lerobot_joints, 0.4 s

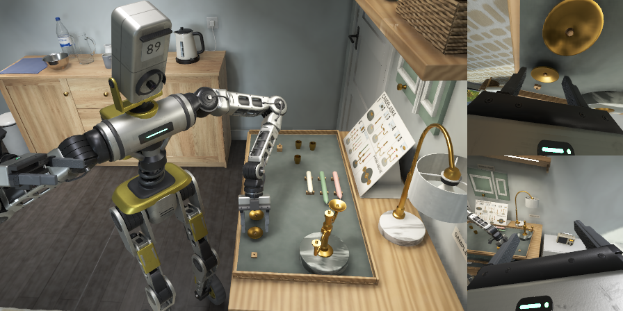R joints -40 54 95 135 -40 62 -41, 260 -298 521, 69 72 -7, 69 -63 36, 110. L joints 38 68 -82 127 33 -44 33, 341 189 37, 38 -33 -86, 65 76 -1, 72. Torso joints 471. Base. Camera 992 -391 983, -64 50 -58, 64 76 -6
{"right_j1.pos": -40.0, "right_j2.pos": 54.0, "right_j3.pos": 95.2, "right_j4.pos": 135.4, "right_j5.pos": -39.7, "right_j6.pos": 62.1, "right_j7.pos": -41.0, "right_grip.pos": 100, "left_j1.pos": 38.3, "left_j2.pos": 68.4, "left_j3.pos": -81.6, "left_j4.pos": 126.7, "left_j5.pos": 33.5, "left_j6.pos": -43.5, "left_j7.pos": 32.6, "left_grip.pos": 65, "t1.pos": 470.9, "forward.pos": 0.0, "left.pos": 0.0, "turn_left.pos": 0.0}

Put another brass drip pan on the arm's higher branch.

{"right_j1.pos": -40.0, "right_j2.pos": 54.0, "right_j3.pos": 95.2, "right_j4.pos": 135.4, "right_j5.pos": -39.7, "right_j6.pos": 62.1, "right_j7.pos": -41.0, "right_grip.pos": 100, "left_j1.pos": 37.6, "left_j2.pos": 66.4, "left_j3.pos": -81.7, "left_j4.pos": 124.7, "left_j5.pos": 32.3, "left_j6.pos": -43.3, "left_j7.pos": 32.8, "left_grip.pos": 65, "t1.pos": 470.9, "forward.pos": 0.0, "left.pos": 0.0, "turn_left.pos": 0.0}
